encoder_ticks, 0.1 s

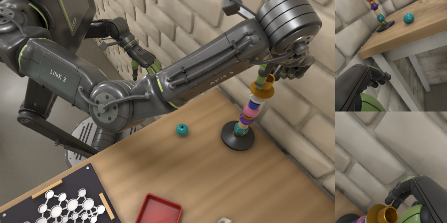R joints 84 30 -40 59 75 -94 -26, 619 -237 1165, -2 -1 -100, 67 74 -2, 37, tips 15 21 124, 24 73 125, 6 73 125, -10 40 66, -21 39 60. L joints -25 3 -31 136 -1 -60 1, 289 -7 862, 16 -28 -95, -87 41 -27, 96, tips 15 12 123, 21 -106 124, 4 -106 125, -13 -107 122, -28 -104 102. Torso joints 457. Base. Camera 434 -613 1553, -6 56 -83, 99 11 1
3007,2392,1596,2714,2899,976,1747,37,15,21,124,24,73,125,6,73,125,-10,40,66,-21,39,60,1763,2078,1700,3599,2040,1364,2059,96,15,12,123,21,-106,124,4,-106,125,-13,-107,122,-28,-104,102,457,0,0,2048

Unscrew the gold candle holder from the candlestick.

2989,2438,1542,2871,2788,1021,2089,36,15,21,124,24,72,125,6,73,125,-10,40,65,-21,39,60,1763,2079,1701,3599,2041,1364,2059,96,15,12,123,21,-106,124,4,-106,125,-13,-107,122,-28,-104,102,457,0,0,2048
